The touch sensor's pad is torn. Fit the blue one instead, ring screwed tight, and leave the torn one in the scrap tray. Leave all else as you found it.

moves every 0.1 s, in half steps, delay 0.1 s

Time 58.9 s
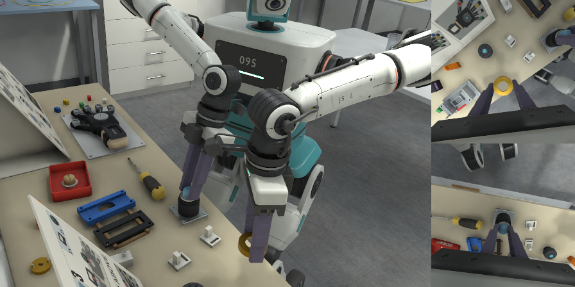C531 R494638425479597485558500418027e460544486 L526630379500600500492500600053e592548412

R497506504
R498506502
R500508500
hold
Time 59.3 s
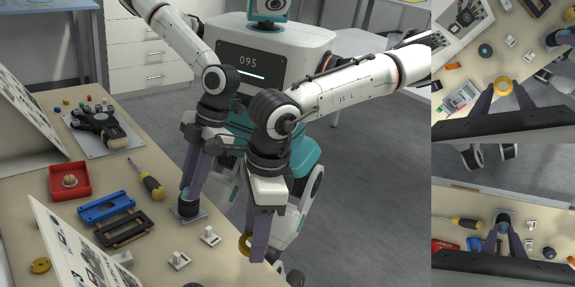C531 R494638425479597485558499419027e460544486 L526629379500600500492500600053e592548412

hold
R496506499
R494504499
R497504495
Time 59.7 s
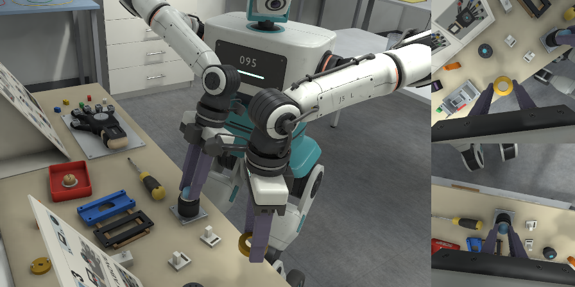C531 R494638425480597485558500419027e460544486 L526629379500600500492500600053e592548412

R499504494
R501506494
R505506497
R506506501
